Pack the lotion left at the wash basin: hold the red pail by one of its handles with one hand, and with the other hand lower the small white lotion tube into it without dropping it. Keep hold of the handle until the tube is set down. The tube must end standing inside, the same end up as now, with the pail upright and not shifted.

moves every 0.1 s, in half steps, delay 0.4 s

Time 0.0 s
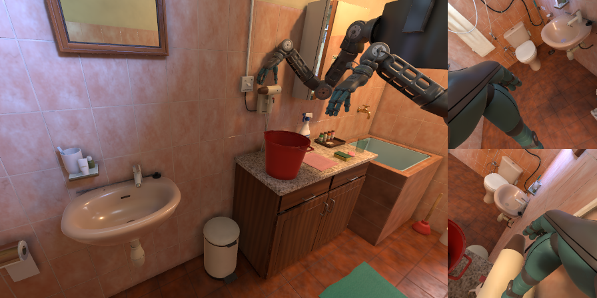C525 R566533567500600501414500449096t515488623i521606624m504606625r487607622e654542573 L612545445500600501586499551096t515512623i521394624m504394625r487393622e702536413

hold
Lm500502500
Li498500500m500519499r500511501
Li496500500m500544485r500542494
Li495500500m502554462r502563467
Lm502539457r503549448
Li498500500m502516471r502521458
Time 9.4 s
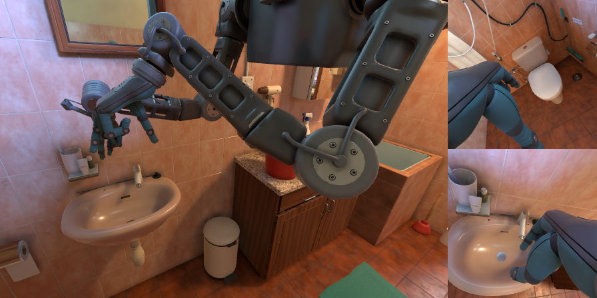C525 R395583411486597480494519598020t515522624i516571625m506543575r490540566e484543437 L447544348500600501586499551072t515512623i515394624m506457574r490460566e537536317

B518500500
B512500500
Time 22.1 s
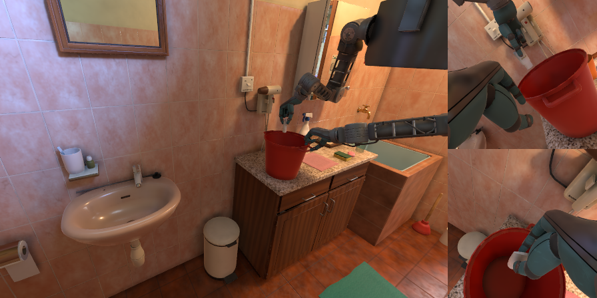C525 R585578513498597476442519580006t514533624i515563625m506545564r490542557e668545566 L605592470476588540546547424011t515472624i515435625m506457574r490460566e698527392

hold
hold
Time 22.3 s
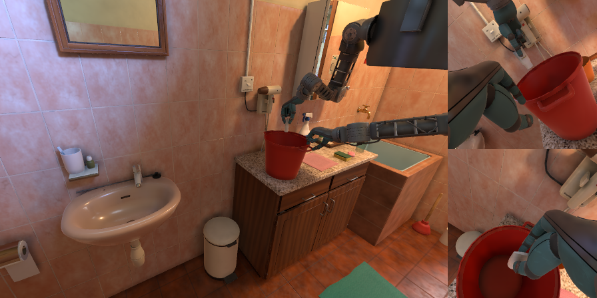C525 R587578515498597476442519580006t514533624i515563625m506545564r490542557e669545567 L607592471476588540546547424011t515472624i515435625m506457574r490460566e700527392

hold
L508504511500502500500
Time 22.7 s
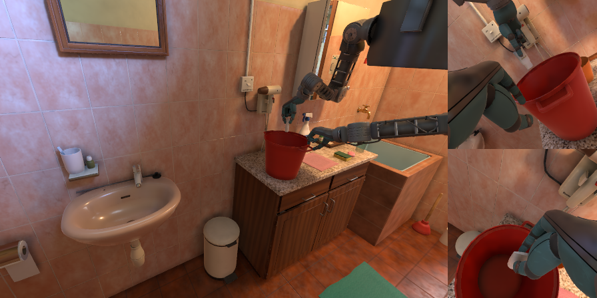C525 R588578515498597476442519580006t514533624i515563625m506545564r490542557e669545567 L607592471476588540546547424011t515472624i515435625m506457574r490460566e700527393

L526520536500506500500
L521526538
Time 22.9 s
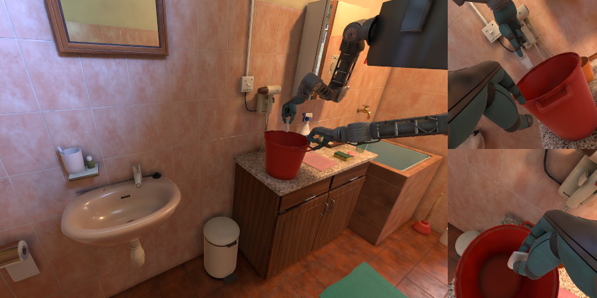C525 R588578515498597476442519580006t514533624i515563625m506545564r490542557e669545567 L607592471476588540546547424011t515472624i515435625m506457574r490460566e700527393

L515532537500504500500
L506532528
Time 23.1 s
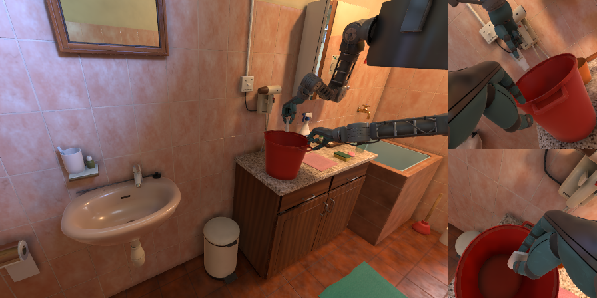C525 R588578515498597476442519580006t514533624i515563625m506545564r490542557e669545567 L610593474476588540545547424011t515472624i515435625m506457574r490460566e700528393

L498530517
L494526511
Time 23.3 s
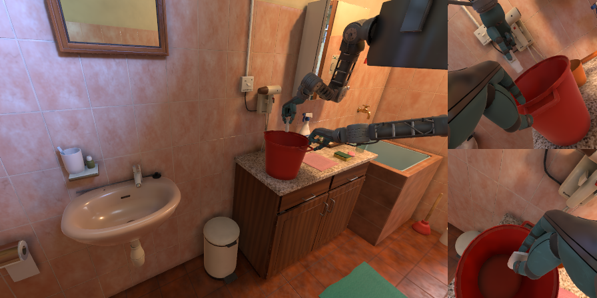C525 R588578515498597476442519580006t514533624i515563625m506545564r490542557e669545567 L612595478477588541543547423011t515472624i515435625m506457574r490460566e701529395

L495518509
L497510505
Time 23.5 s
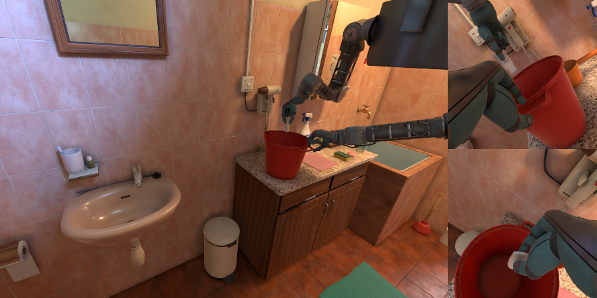C525 R588578515498597476442519580006t514533624i515563625m506545564r490542557e669545567 L614599482478588541542547422011t515472624i515435625m506457574r490460566e701531398

Rt501506499
hold
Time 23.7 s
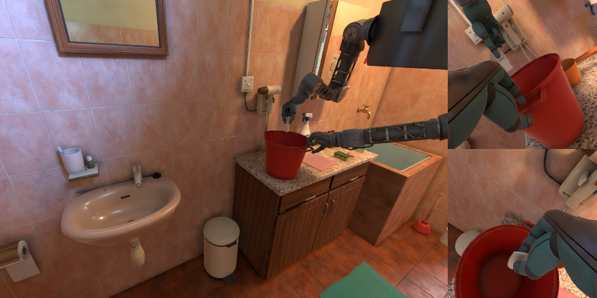C525 R588578515498597476442519580006t514533624i515563625m506545564r490542557e669545567 L613602483478588541542547422011t515472624i515435625m506457574r490460566e701533401

Lt500496500i501504500
hold
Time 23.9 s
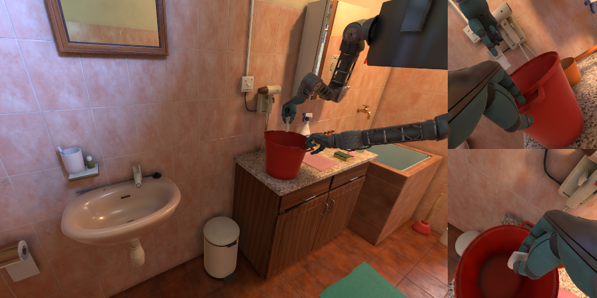C525 R588578515498597476442519580006t514533624i515563625m506545564r490542557e669545567 L613603484478588541542547422011t515472624i515435625m506457574r490460566e700534404

Lt500496500i501505500
Lt500496500i500504500
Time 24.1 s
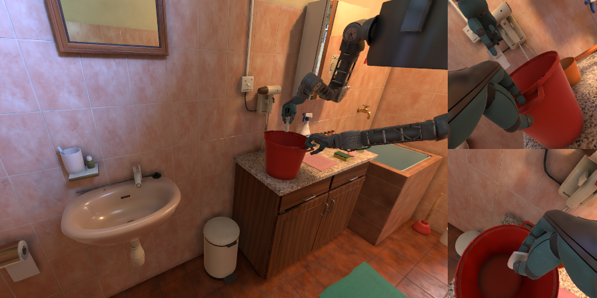C525 R588578515498597476442519580006t515533624i515563625m506545564r490542557e669545567 L613604485478588541542547423011t515472624i515435625m506457574r490460566e700534404

Lt500496500i500504500
Lt499496500i500505500
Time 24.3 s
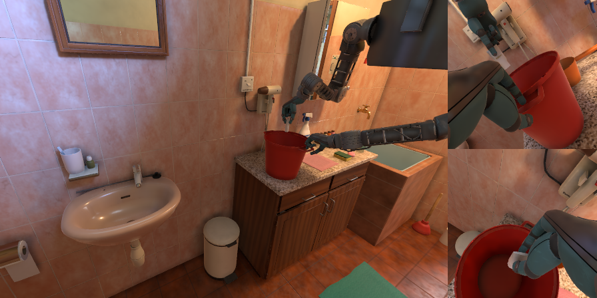C525 R588578515498597476442519580006t515532625i515563625m506545564r490542557e669545567 L613604484478588541542547422008t515470624i516437625m506457574r490460566e700534404

Lt500496500i499500500
Lt500496500i500499499
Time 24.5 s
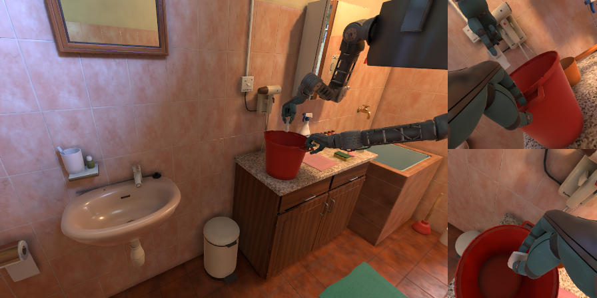C525 R588578515498597476442519580006t515532625i515563625m506545564r490542557e669545567 L613604484478588541542547422004t515468624i516440625m506457574r490460566e700534404

L501500498t500499500i501505499
Lt500496498i501510497m500500498r500500499
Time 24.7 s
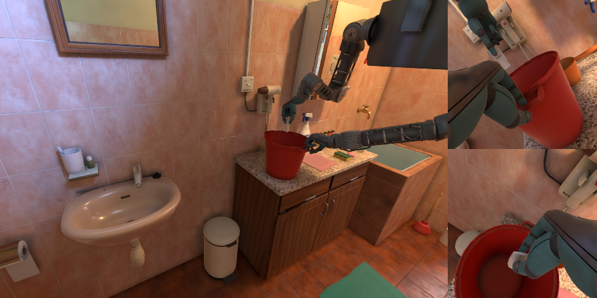C525 R588578515498597476442519580006t515532625i515563625m506545564r490542557e669545567 L613604485478588541542547423001t515465624i516441626m506457574r490460566e700534404

Lt500495498i501511497m500500497r500500497
Lm500500497
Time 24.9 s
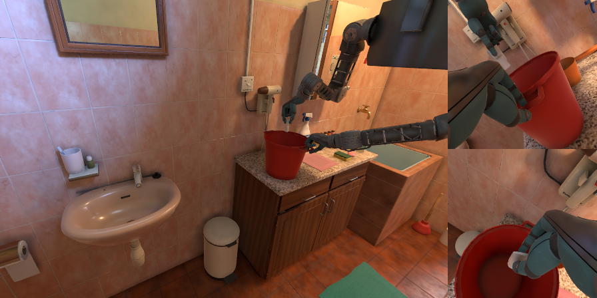C525 R588578515498597476442519580006t515532625i515563625m506545564r490542557e669545567 L613603485478588541542547423000t515463625i516441626m506457574r490460566e700534404

Lt500493498i501508498m500500497r500500497
Lm500500497r500500497
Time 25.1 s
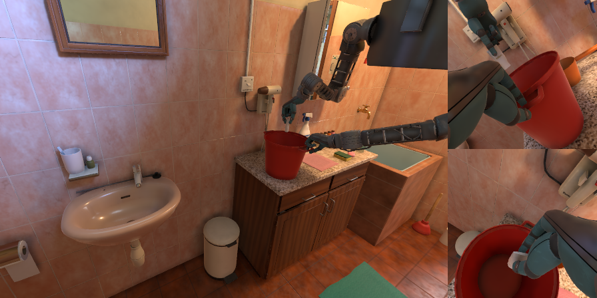C525 R588578515498597476442519580006t515532625i515563625m506545564r490542557e669545567 L613603484478588541542547423000t515463625i516441626m506457574r490460566e700534404

Lm500500497
R500502500 Lm500500497r500499497
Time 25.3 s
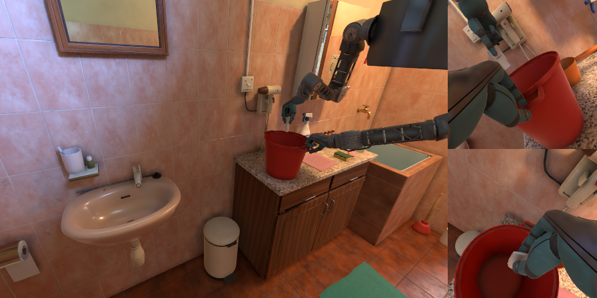C525 R588578515498597476442519580006t515532625i515563625m506545564r490542557e669545567 L613603484478588541542547423000t515463624i516443625m506456572r490459564e700534404

R497516501
R494536503 Lt501494498m500499498
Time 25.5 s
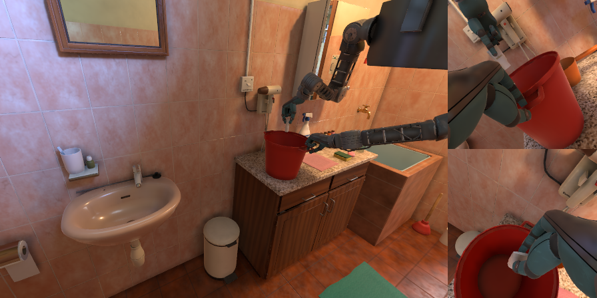C525 R588578515498597476442519580006t515532625i515563625m506545564r490542557e669545567 L613603484478588541542547423000t515463624i516443626m506456570r490459562e700534404

R489554503502500501500
R487568504
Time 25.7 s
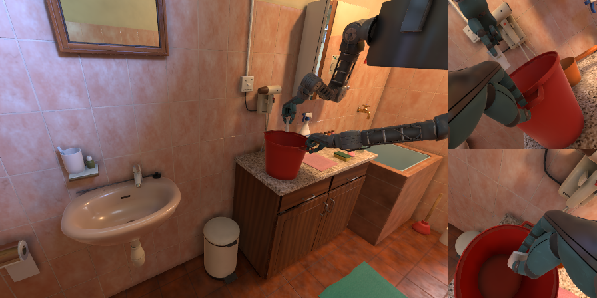C525 R588578515498597476442519580006t515532625i515563625m506545564r490542557e669545567 L613603484478588541542547423000t515463624i516443626m506456568r490459560e701534404

R485582503501500503500
R484594505e496500500
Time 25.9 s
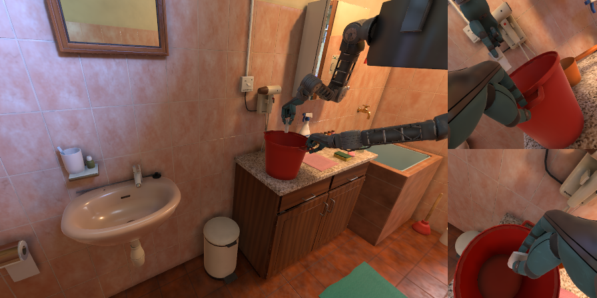C525 R587580515498597476442519580006t515532625i515563625m506545564r490542557e669545567 L613603484478588541542547423000t515463624i516443626m506456567r490459559e701534404

R484604505501500503500e490502497
R484606505e489502490
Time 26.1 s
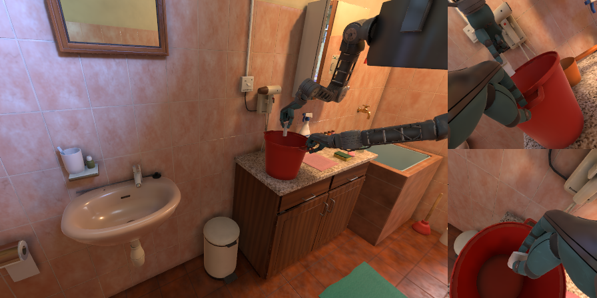C525 R586587516498597476442518580006t515532625i515563625m506545564r490542557e670545567 L613603484478588541542547423000t515463624i516443626m506455566r490458559e701534404

R491608500e489504483
R495606497e477504488
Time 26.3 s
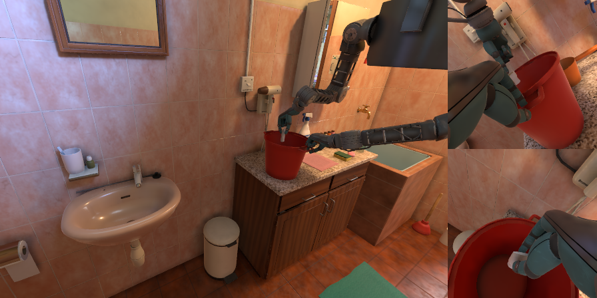C525 R584596516497597476442518580006t515532625i515563625m506545564r490542557e670545566 L613603484478588541542547423000t515463624i516443626m506455566r490458559e701534404

R496600498e468502492
R496588498e467502490
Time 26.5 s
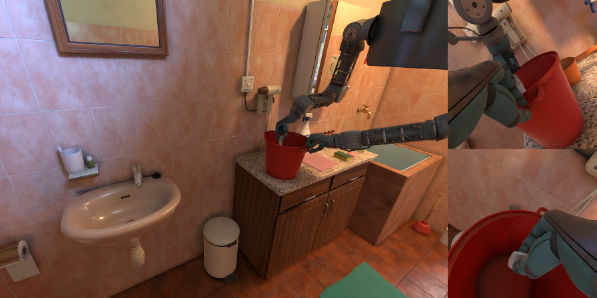C525 R582610517497597477442517580006t515532625i515563625m506545564r490542557e669545565 L613603484478588541542547423000t515463624i516443626m506455566r490458559e701534404

R499574497e477502484
R501560498e485504481
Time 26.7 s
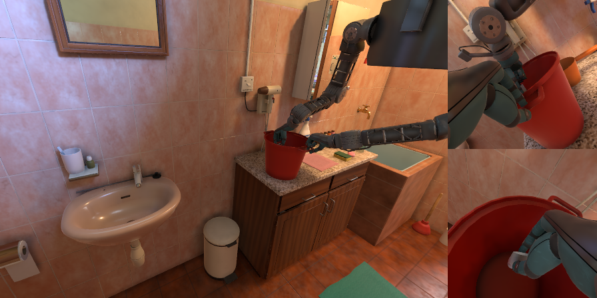C525 R582621517497597477442517580006t515532625i515563625m506545564r490542557e666546564 L613603484478588541542547423000t515463624i516443626m506455566r490458559e700534404

R501544498e489502483
R502530496
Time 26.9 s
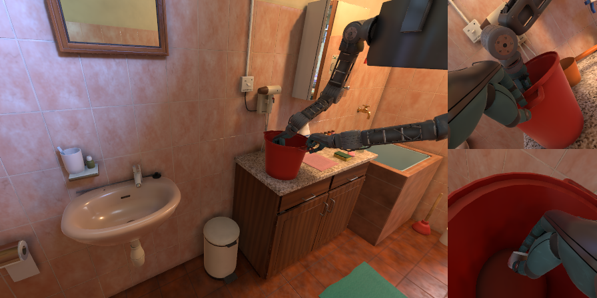C525 R581631518496597477442517580006t515532625i515563625m506545564r490542557e663546563 L613603484478588541542547423000t515463624i516443626m506455566r490458559e701534404

R501522498t499507498
R501516498e487498500
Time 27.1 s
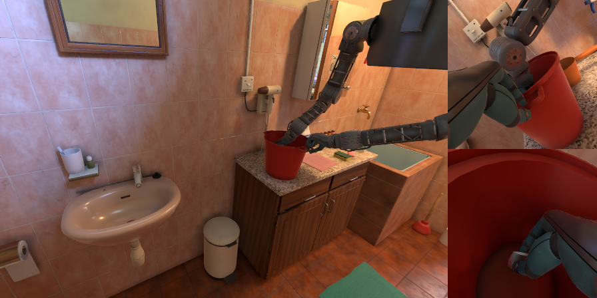C525 R581636518496597477442517580006t515532625i515563625m506545564r490542557e661546561 L613603484478588541542547423000t515463624i516443626m506455566r490458559e701534404

R500508500
hold
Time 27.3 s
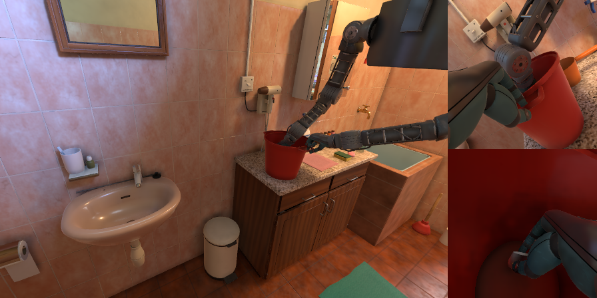C525 R581640518496597477442517580006t515532625i515563625m506545564r490542557e660547560 L613603484478588541542547422000t515463624i516443626m506455566r490458559e701534404

R503504499500498500500
hold
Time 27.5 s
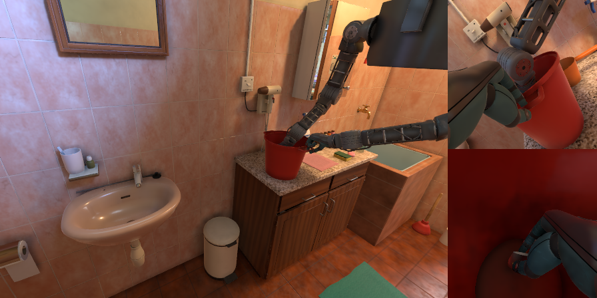C525 R581643518496597477442517580006t515533624i515563625m506545564r490542557e659547558 L613603484478588541542547423000t515463624i516443626m506455566r490458559e701534404

hold
Rt501505499i501495499
